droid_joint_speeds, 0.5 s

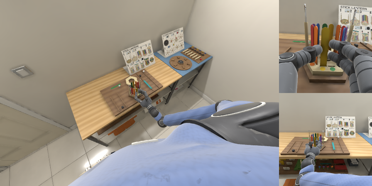R joints 17 50 -84 109 63 -10 125, 648 -205 103, 97 24 -2, 24 -97 0, 13, tips 0 -19 176, 15 17 178, -15 17 178. Torso joints 873. Base. Head -20 55. Camera 121 -32 898, 54 -19 -82, -34 -94 0

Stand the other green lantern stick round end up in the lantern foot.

[0.17, 0.28, -0.20, 0.21, -0.44, 0.17, -0.02, 0.91, 0.000, 0.000, 0.000, 0.000, 0.000, 0.000, 0.000, 0.000, 0.000, 0.000, 0.000, 0.000, 0.000, 0.00, 0.00]
